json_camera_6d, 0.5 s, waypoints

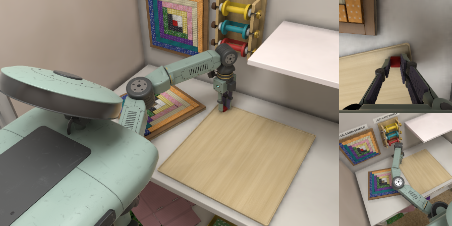R 231 -33 1459, 7 77 63, 74 -46 49, 24. Base. Camera 939, -6 -77 -63
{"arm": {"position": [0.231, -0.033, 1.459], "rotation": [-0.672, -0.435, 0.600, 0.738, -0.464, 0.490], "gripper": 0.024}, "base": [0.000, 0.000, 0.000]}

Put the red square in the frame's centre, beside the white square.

{"arm": {"position": [0.182, -0.063, 1.444], "rotation": [-0.672, -0.434, 0.600, 0.738, -0.464, 0.491], "gripper": 0.014}, "base": [0.000, 0.000, 0.000]}
